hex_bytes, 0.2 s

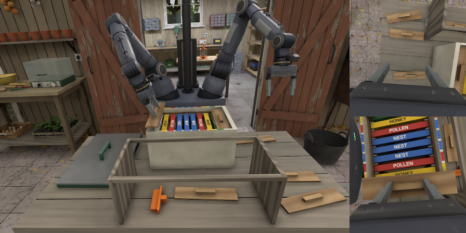R -113 369 864, 40 91 2, -8 6 -100, 79. L 466 298 827, -1 97 -26, -100 0 3, 92. Base. Camera 639, -2 43 90, 100 5 0

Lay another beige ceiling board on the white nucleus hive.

86B76886283280D7B25F88008008008008008002A0800800800
